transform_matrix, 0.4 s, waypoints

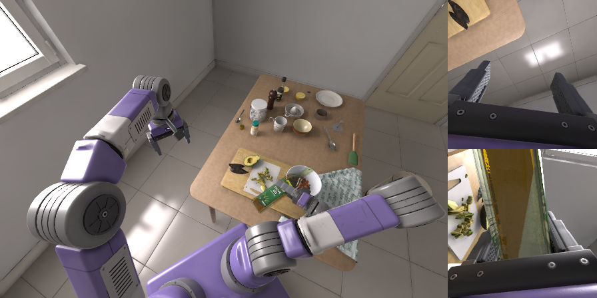R 199 -400 181, 94 33 -11, 0 34 94, 66. L 452 -70 393, 0 0 -100, 0 100 0, 94. Camera 33 -36 906, 50 -28 -82, -49 -87 0
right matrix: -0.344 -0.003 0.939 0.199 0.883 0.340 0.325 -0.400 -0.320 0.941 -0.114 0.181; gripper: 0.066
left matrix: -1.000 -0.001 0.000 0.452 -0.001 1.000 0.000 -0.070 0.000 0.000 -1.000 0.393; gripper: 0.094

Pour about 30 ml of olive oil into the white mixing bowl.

right matrix: -0.344 -0.003 0.939 0.198 0.886 0.330 0.326 -0.399 -0.311 0.944 -0.111 0.183; gripper: 0.056
left matrix: -1.000 -0.001 0.000 0.452 -0.001 1.000 0.000 -0.069 0.000 0.000 -1.000 0.393
